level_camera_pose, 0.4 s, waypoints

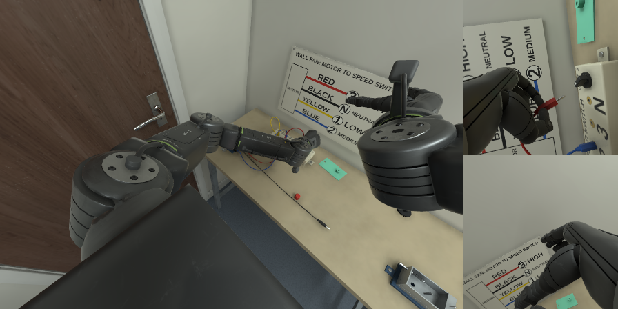R 263 186 272, -1 37 93, 99 -10 5, 81, tips 13 -10 103, 18 89 104, 3 90 105, -11 90 102, -24 88 86. L 298 542 498, -2 59 81, -98 14 -13, 1, tips 15 -28 90, 16 -46 92, 5 -38 52, -8 -36 47, -18 -35 43. Camera 657, 0 79 61, 100 0 0
R566547318499537593599490505081t500500500i500500500m500500500r500500500l500500500 L575635374498559581402514487001t500500500i500500500m500500500r500500500l500500500

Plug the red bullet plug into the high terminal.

L570643388501538593400505499000t503480487i504519484m500501500l501501501
